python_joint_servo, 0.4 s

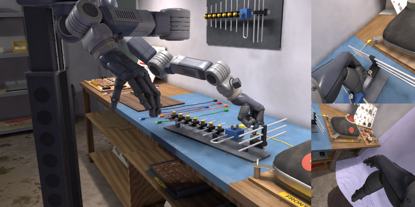R joints 5 89 86 124 -55 -105 -103, 292 -461 263, 0 0 -100, 94 -34 0, 96, tips 15 -12 123, 21 106 124, 4 106 125, -13 107 122, -28 104 102. L joints -24 59 -41 32 5 -58 70, 645 -133 85, 4 -20 -98, -98 -20 1, 0, tips 21 -44 80, 18 -46 124, 6 -44 75, -10 -40 66, -23 -39 59. Torso joints 581. Base. Camera 412 -1166 452, -9 97 -24, 100 9 -4
right.servo_j([0.085, 1.545, 1.508, 2.166, -0.959, -1.825, -1.800])
right.gripper.move(0.096)
right.move_thumb(0.015, -0.012, 0.123)
right.move_index(0.021, 0.106, 0.124)
right.move_middle(0.004, 0.106, 0.125)
right.move_ring(-0.013, 0.107, 0.122)
right.move_little(-0.028, 0.104, 0.102)
left.servo_j([-0.422, 1.036, -0.711, 0.564, 0.094, -1.012, 1.222])
left.gripper.move(0.000)
left.move_thumb(0.021, -0.044, 0.080)
left.move_index(0.018, -0.046, 0.124)
left.move_middle(0.006, -0.044, 0.075)
left.move_ring(-0.010, -0.040, 0.066)
left.move_little(-0.023, -0.039, 0.059)
torso.move(0.581)
base.move(0.000, 0.000, 0.000)

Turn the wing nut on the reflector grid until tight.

left.servo_j([-0.486, 1.110, -0.694, 0.395, 0.111, -0.934, 1.218])
left.move_index(0.017, -0.048, 0.125)
left.move_middle(0.006, -0.044, 0.074)
left.move_ring(-0.010, -0.040, 0.067)
